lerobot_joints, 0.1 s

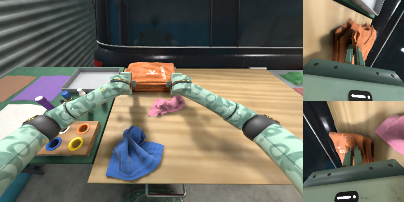R joints 68 27 -64 97 38 -88 -1, 682 -124 862, 82 0 -58, -58 1 -82, 7. L joints 68 27 -63 97 38 -87 -4, 685 127 864, 82 0 -58, 58 -1 82, 7. Torso joints 220. Base. Head 0 49. Camera 197 0 1251, 66 0 -75, 0 -100 0
{"right_j1.pos": 68.3, "right_j2.pos": 26.6, "right_j3.pos": -63.5, "right_j4.pos": 97.4, "right_j5.pos": 37.7, "right_j6.pos": -87.9, "right_j7.pos": -1.3, "right_grip.pos": 6, "left_j1.pos": 68.0, "left_j2.pos": 26.9, "left_j3.pos": -62.6, "left_j4.pos": 97.2, "left_j5.pos": 37.6, "left_j6.pos": -86.9, "left_j7.pos": -3.5, "left_grip.pos": 7, "t1.pos": 220.2, "forward.pos": 0.0, "left.pos": 0.0, "turn_left.pos": 0.0, "pan.pos": 0.0, "tilt.pos": 48.7}

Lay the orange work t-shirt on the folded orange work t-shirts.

{"right_j1.pos": 67.9, "right_j2.pos": 26.8, "right_j3.pos": -63.6, "right_j4.pos": 97.9, "right_j5.pos": 37.3, "right_j6.pos": -87.9, "right_j7.pos": -1.0, "right_grip.pos": 6, "left_j1.pos": 67.6, "left_j2.pos": 27.2, "left_j3.pos": -62.6, "left_j4.pos": 97.7, "left_j5.pos": 37.4, "left_j6.pos": -87.1, "left_j7.pos": -3.2, "left_grip.pos": 4, "t1.pos": 220.2, "forward.pos": 0.2, "left.pos": 0.1, "turn_left.pos": 0.0, "pan.pos": 0.0, "tilt.pos": 48.6}
